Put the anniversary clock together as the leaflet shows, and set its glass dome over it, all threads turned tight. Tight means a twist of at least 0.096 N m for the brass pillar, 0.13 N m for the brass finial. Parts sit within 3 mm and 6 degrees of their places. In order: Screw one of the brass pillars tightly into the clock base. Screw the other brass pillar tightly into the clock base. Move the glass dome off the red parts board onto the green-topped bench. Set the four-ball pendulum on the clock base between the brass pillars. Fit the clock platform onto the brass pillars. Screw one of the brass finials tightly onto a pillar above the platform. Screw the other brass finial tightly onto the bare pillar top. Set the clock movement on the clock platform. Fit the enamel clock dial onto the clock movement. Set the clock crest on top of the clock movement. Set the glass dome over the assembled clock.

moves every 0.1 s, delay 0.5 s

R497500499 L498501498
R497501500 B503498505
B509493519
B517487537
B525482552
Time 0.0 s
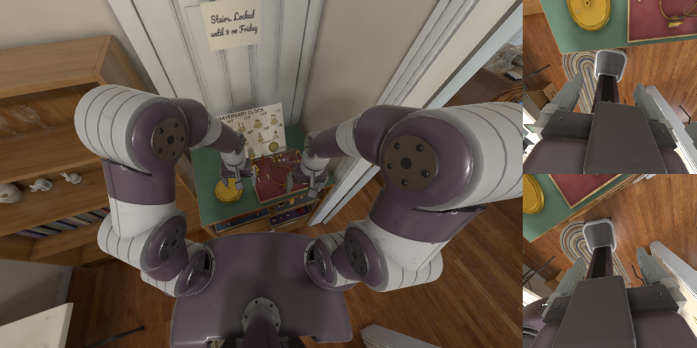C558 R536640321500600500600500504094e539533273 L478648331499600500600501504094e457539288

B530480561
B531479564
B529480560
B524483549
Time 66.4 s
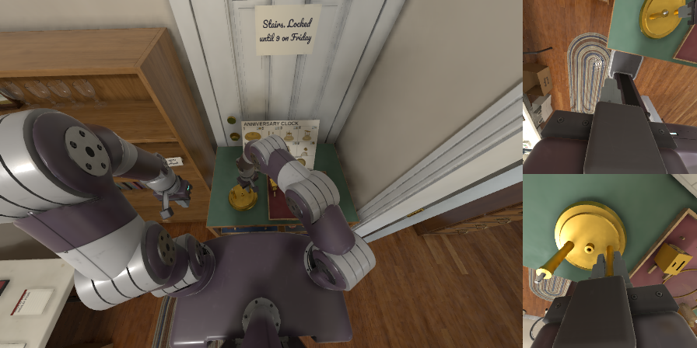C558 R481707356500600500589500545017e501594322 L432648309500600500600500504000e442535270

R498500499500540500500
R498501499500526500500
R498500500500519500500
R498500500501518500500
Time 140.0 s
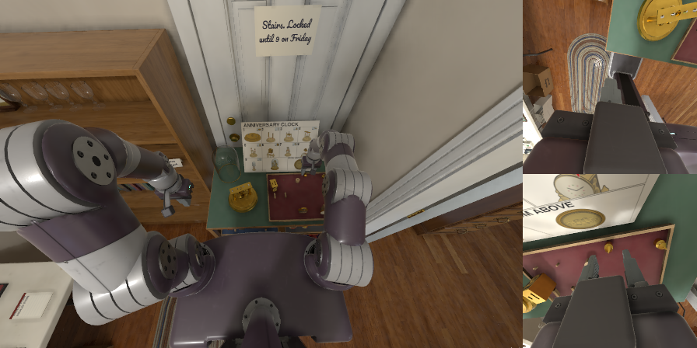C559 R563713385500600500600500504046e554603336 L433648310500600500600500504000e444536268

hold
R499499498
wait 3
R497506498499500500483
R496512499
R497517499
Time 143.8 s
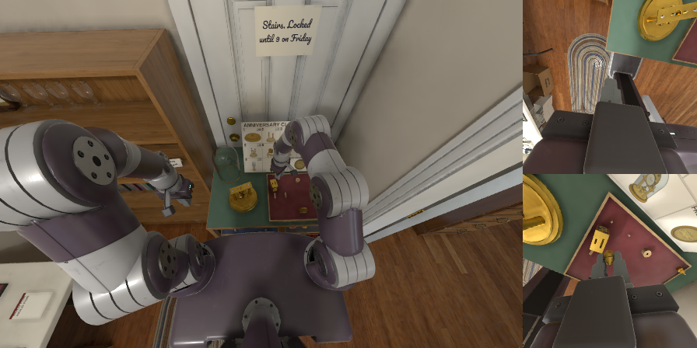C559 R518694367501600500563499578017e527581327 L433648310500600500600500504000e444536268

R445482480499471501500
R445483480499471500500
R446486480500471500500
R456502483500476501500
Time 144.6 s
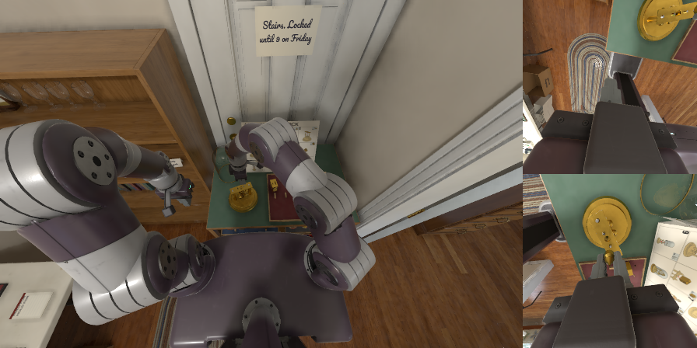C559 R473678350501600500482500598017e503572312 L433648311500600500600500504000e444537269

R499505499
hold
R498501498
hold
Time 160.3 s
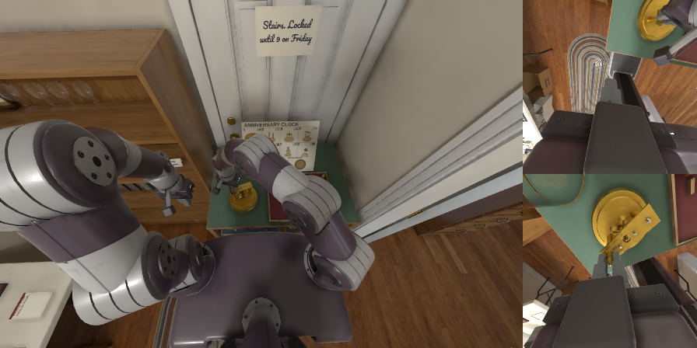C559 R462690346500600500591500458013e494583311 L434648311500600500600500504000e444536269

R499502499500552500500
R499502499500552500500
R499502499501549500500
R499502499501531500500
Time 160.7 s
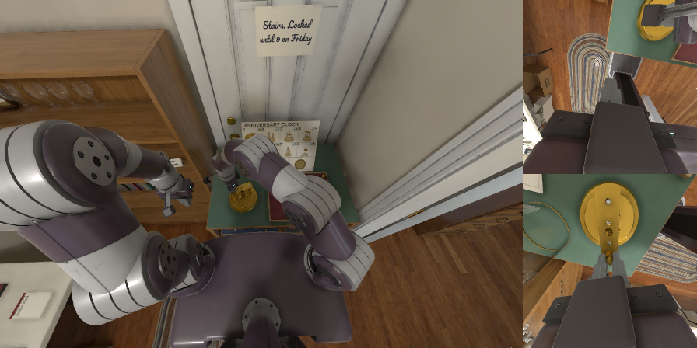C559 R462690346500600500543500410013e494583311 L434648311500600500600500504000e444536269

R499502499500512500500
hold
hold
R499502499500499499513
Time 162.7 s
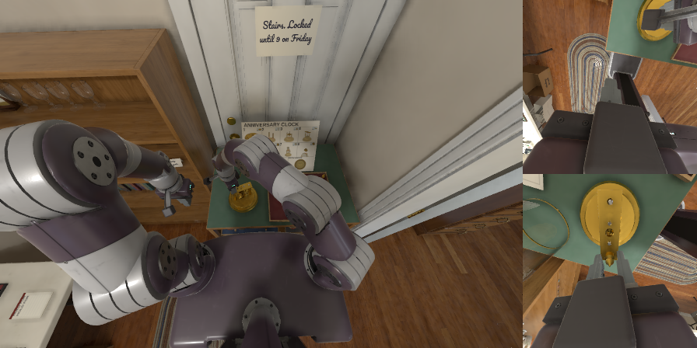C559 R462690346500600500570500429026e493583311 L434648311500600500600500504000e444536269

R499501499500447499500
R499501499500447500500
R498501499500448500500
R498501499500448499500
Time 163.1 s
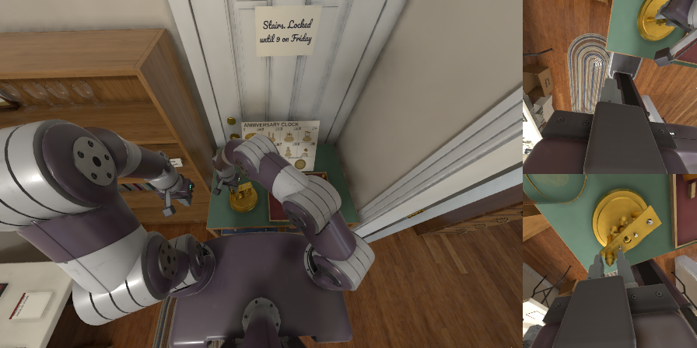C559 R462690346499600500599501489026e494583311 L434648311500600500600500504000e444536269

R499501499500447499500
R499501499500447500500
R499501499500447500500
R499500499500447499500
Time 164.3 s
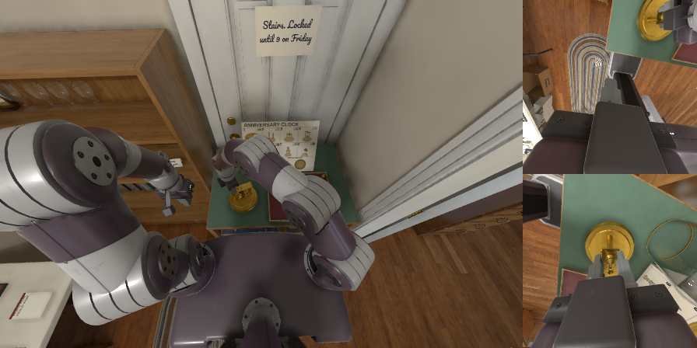C559 R462690345500600499437501578026e493584311 L434648311500600500600500504000e444536269

hold
R499501499500500500481
hold
hold
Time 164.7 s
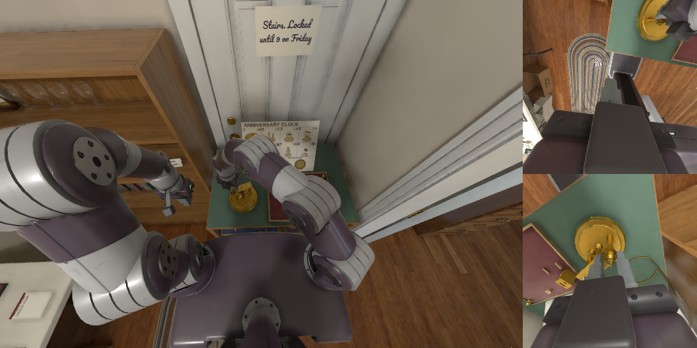C559 R462690346500600500401500516026e493583311 L434648311500600500600500504000e444536269

hold
R499502499500504499500
R499502499500522500500
R499502499500542500500
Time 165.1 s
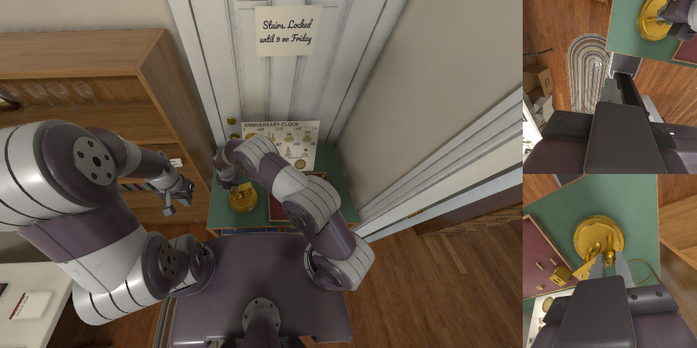C559 R462690346500600500401500511014e494583311 L434648311500600500600500504000e444536269

R499502499500552500500
R499502499500553500500
R499502499500553500500
R499502499500553500500
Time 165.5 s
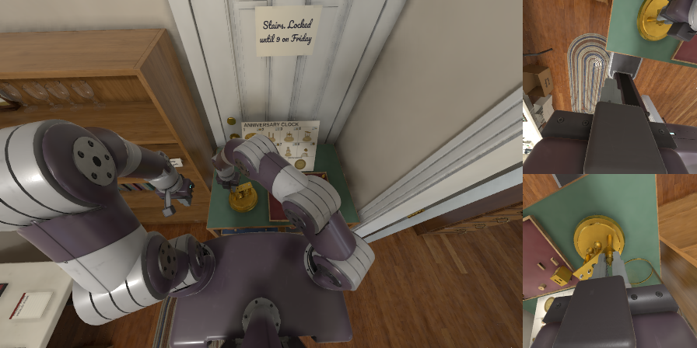C559 R462690346500600500403500524013e494583311 L434648311500600500600500504000e444536269

R499502499500553500500
R499502499500553500500
R499502499500554500500
R499502499500554500500
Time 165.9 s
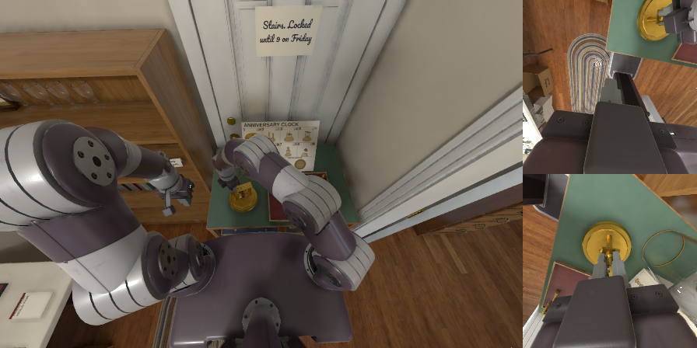C559 R462690346500600500447500585013e494583311 L434648311500600500600500504000e444536269

R499502499500553500500
R499502499500553501500
R499502499500553501500
R499502499500554500500
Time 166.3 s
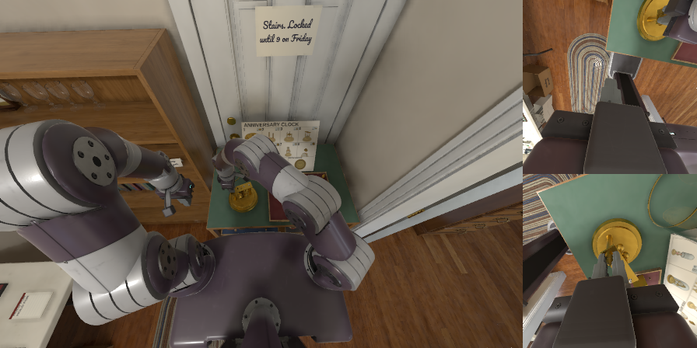C559 R462690346500600500513500599013e494583311 L434648311500600500600500504000e444536269

R499502499500554500500
R499502499500553500500
R499502499500553500500
R499502499500553500500
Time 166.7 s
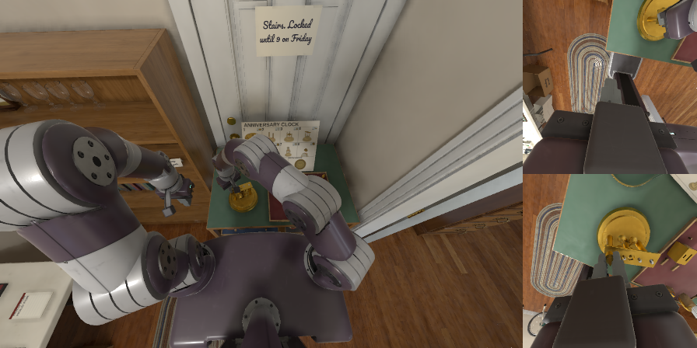C559 R462690346499600500585500552013e494583311 L434648311500600500600500504000e444536269

R499502499500553500500
R499502499500553501500
R499502499500553501500
R499502499500553500500
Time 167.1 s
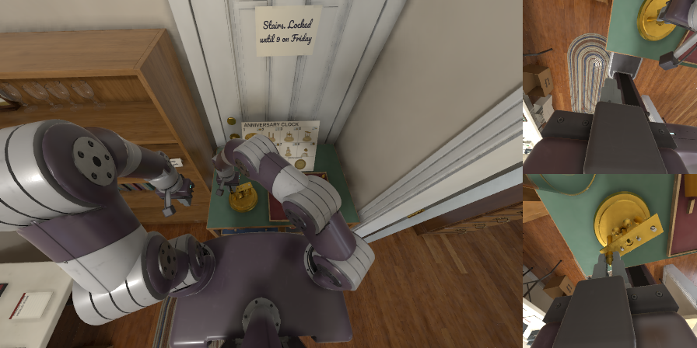C559 R462690346500600500597500476013e494583311 L434648311500600500600500504000e444536269

R499502499500553500500
R499502499500553500500
R499502499500553500500
R499502499500549500500
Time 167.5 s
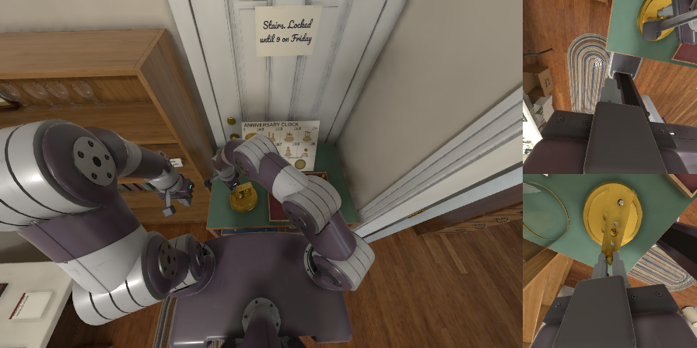C559 R462690346500600500552500414013e494583311 L434648311500600500600500504000e444536269

R499502499500531500500
hold
R499502499500502499500
hold
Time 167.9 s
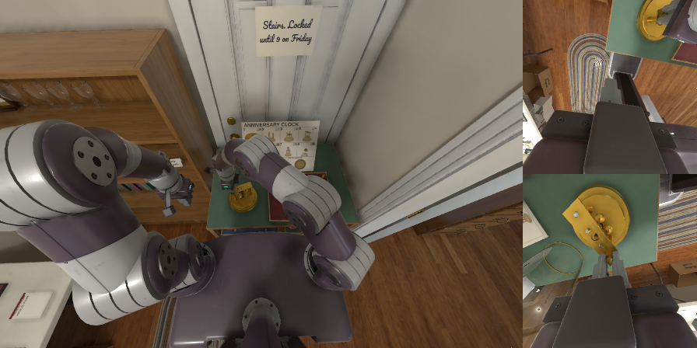C559 R462690346500600500476500403013e494584311 L434648311500600500600500504000e444536269

hold
R499502499500499500514
hold
hold
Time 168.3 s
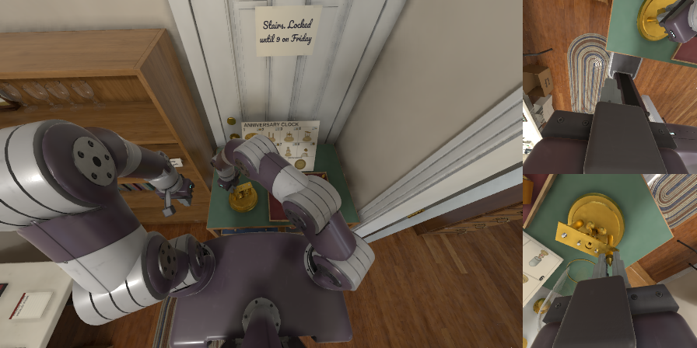C559 R462690346500600500450500413013e494584311 L434648311500600500600500504000e444536269

hold
R498501499500496500500
R499501499500478500500
R499501499500459500500
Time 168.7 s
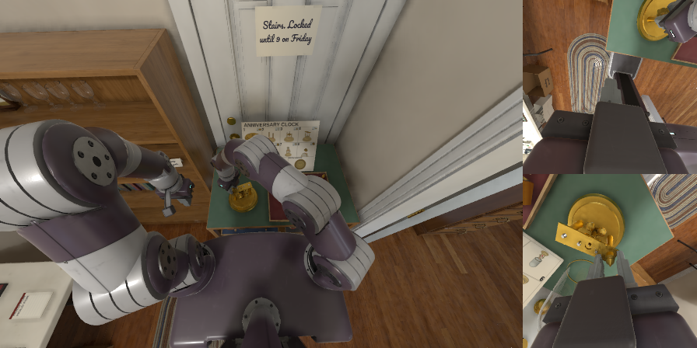C559 R462691346500600500450500413027e493584311 L434648311500600500600500504000e444536269

R499501499500449499500
R498501499501447499500
R498501499500447500500
R498501499500447500500
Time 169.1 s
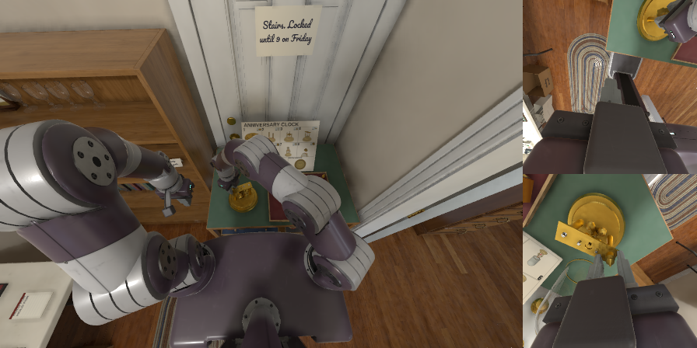C559 R462691346500600500456500410027e493584311 L434648311500600500600500504000e444536269

R499500499500447500500
R499500499500447500500
R498501500500447499500
R498501500500448499500
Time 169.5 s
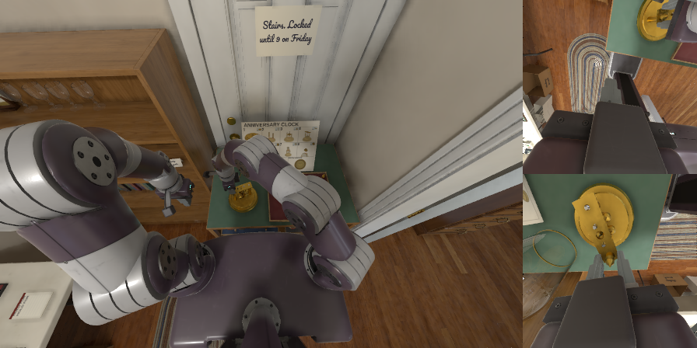C559 R462691345500600500537500407027e493584311 L434648311500600500600500504000e444536269

R498501499500447500500
R499501499500447500500
R499501499500447499500
R499501499500448499500
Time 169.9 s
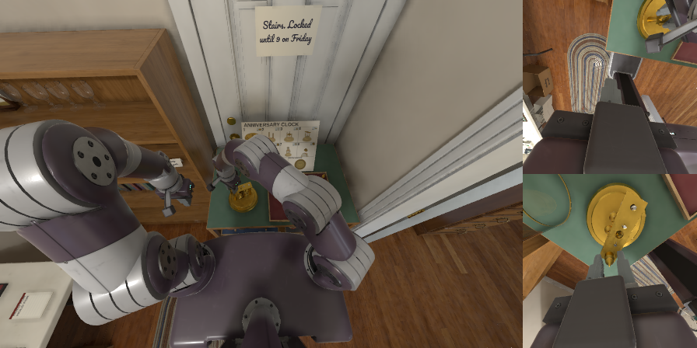C559 R462691345500600500588501452027e494583311 L434648311500600500600500504000e444536269

R498501499500448499500
R498501499500447500500
R498501499500447500500
R499501499500447499500
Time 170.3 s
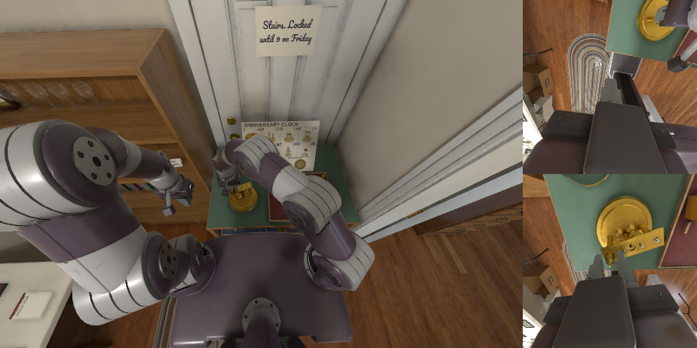C559 R462691346499600500596501529027e494583311 L434648311500600500600500504000e444536269

R499501499500447499500
R499501499500447500500
R499501499500447500500
R499500499500447500500
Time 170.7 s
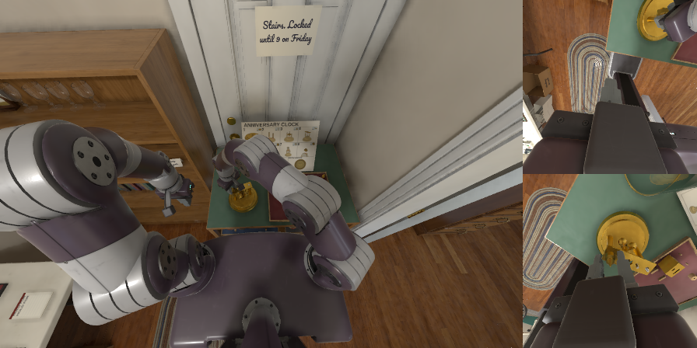C559 R462691345499600500548501588027e494584311 L434648311500600500600500504000e444536269

R498500499500448500500
R498501499501448500500
R499501499501447500500
R499501499500450499500
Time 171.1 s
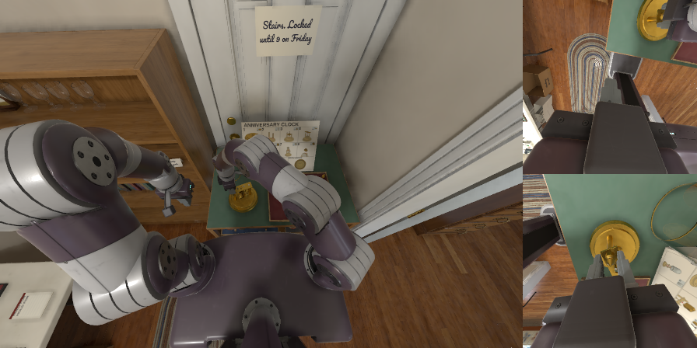C559 R462691345500600499471500596027e494584311 L434648311500600500600500504000e444536269

R499501500500469499500
R498501500500489500500
hold
R499501499500500500481
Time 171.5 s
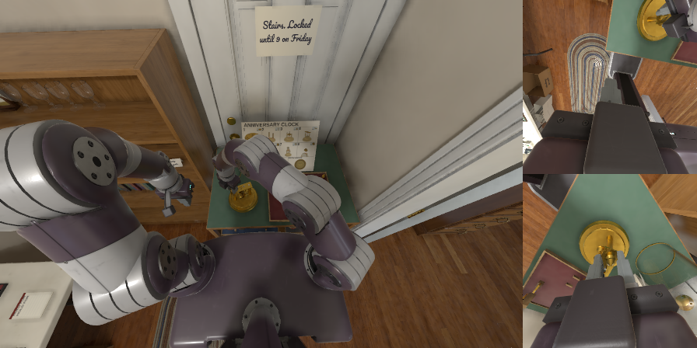C559 R462691345500600500412500547027e494584311 L434648311500600500600500504000e444536269

hold
hold
R499502498
R499502498500504500500
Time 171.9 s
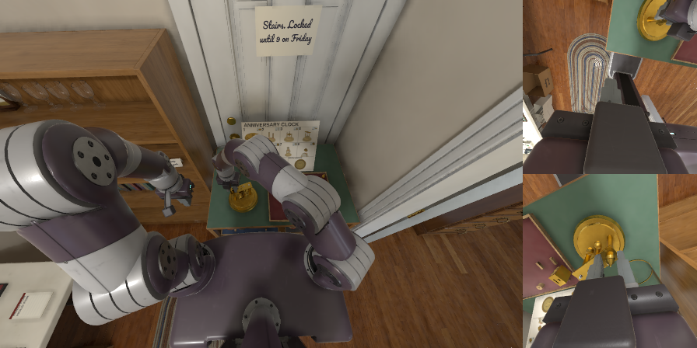C559 R462691346500600499401500511027e493584311 L434648311500600500600500504000e444536269

R499502498500522500500
R499502498500542500500
R499502498500552500500
R499502498500553500500
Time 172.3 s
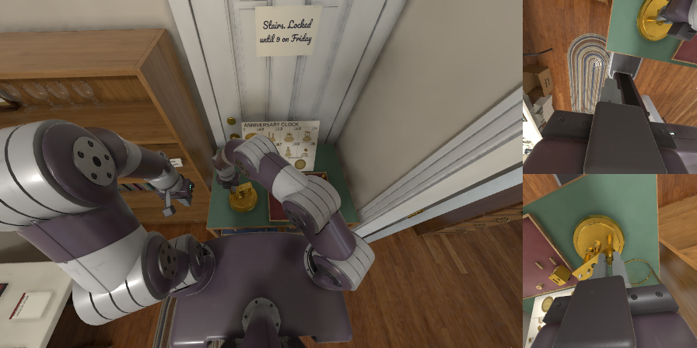C559 R462690346500600500401500511014e494584311 L434648311500600500600500504000e444536269

R499502498500553500500
R499502498499554500500
R499502499499553500500
R499502499500553500500
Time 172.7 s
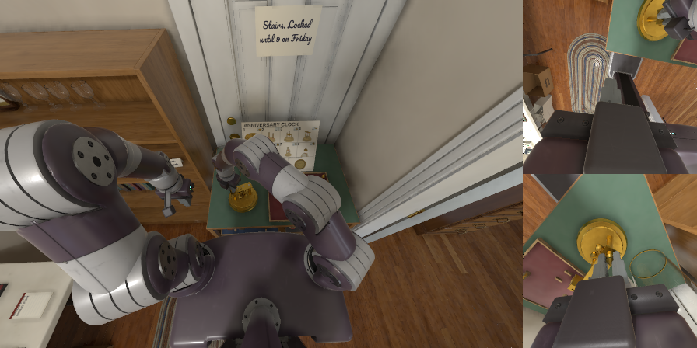C559 R462690346500600500419500558014e494583311 L434648310500600500600500504000e444536268

R499502499500554500500
R499502499500554500500
R499502499500553500500
R499502499500553500500
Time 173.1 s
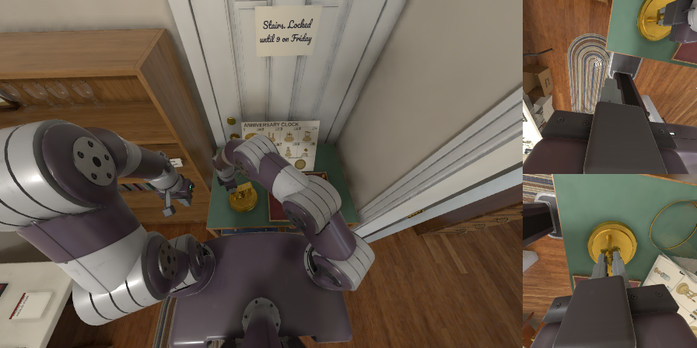C559 R462690346500600500474500597014e494583311 L434648310500600500600500504000e444536268

R499502499500553500500
R499502499500553500500
R499502499500553500500
R499502499500553500500
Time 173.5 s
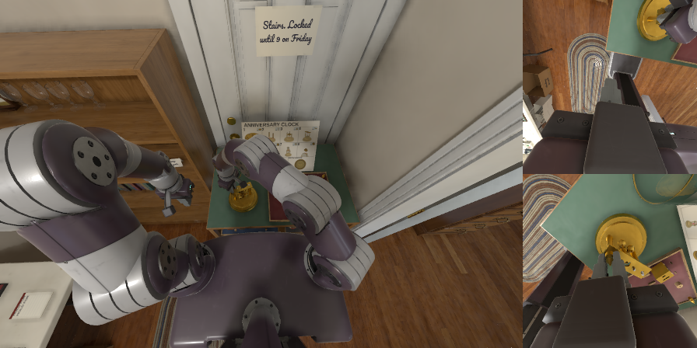C559 R462690346500600500559500581014e494583311 L434648311500600500600500504000e444536269

R499502499500553501500
R499502499501553500500
R499502499500553500500
R499502499500553500500
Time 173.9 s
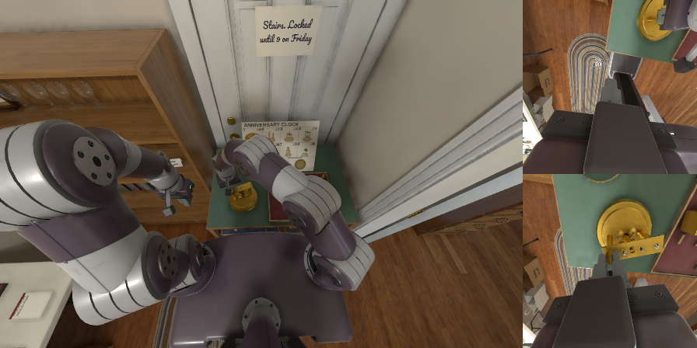C559 R462690346500600500599500516014e494584311 L434648311500600500600500504000e444536269

R499502499500553500500
R500502499500553500500
R500502499500553500500
R500502499500552500500
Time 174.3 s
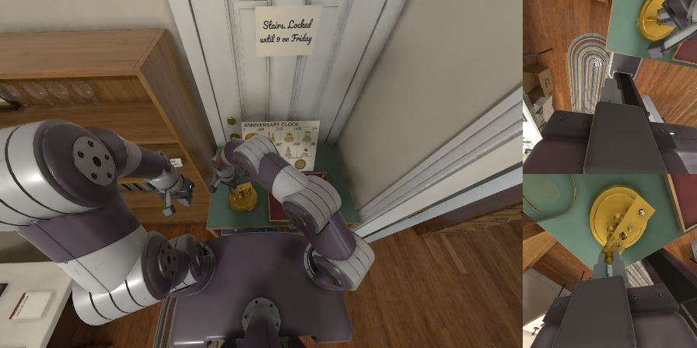C559 R462691346500600500581500441014e494584311 L434648311500600500600500504000e444536269

R500502499500552500500
R500502499500550500500
R500502499500531499500
R500502499500511499500
